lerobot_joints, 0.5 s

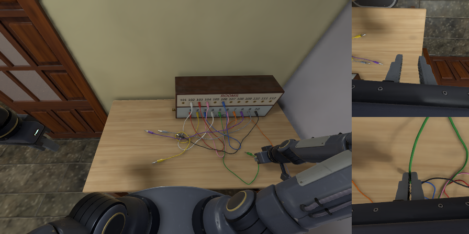R joints 46 20 -1 127 -4 11 -54, 315 -410 86, 26 4 -97, -15 99 0, 3. L joints -18 -30 -23 110 -31 89 -8, 235 384 383, 11 0 -99, 4 100 0, 28. Torso joints 587. Base. Head 0 52. Camera 46 0 773, 61 0 -79, 0 -100 0
{"right_j1.pos": 45.8, "right_j2.pos": 19.6, "right_j3.pos": -1.0, "right_j4.pos": 126.5, "right_j5.pos": -4.0, "right_j6.pos": 10.8, "right_j7.pos": -54.4, "right_grip.pos": 3, "left_j1.pos": -18.3, "left_j2.pos": -29.6, "left_j3.pos": -23.5, "left_j4.pos": 110.3, "left_j5.pos": -30.9, "left_j6.pos": 89.1, "left_j7.pos": -8.5, "left_grip.pos": 25, "t1.pos": 586.8, "forward.pos": 0.0, "left.pos": 0.0, "turn_left.pos": 0.0, "pan.pos": 0.1, "tilt.pos": 52.1}

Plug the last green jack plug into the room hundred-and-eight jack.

{"right_j1.pos": 62.0, "right_j2.pos": 27.7, "right_j3.pos": 6.8, "right_j4.pos": 126.9, "right_j5.pos": -5.1, "right_j6.pos": 2.6, "right_j7.pos": -63.1, "right_grip.pos": 0, "left_j1.pos": -18.3, "left_j2.pos": -29.6, "left_j3.pos": -23.5, "left_j4.pos": 110.3, "left_j5.pos": -30.9, "left_j6.pos": 89.1, "left_j7.pos": -8.5, "left_grip.pos": 25, "t1.pos": 586.8, "forward.pos": 0.1, "left.pos": 0.0, "turn_left.pos": 0.0, "pan.pos": 0.1, "tilt.pos": 52.1}
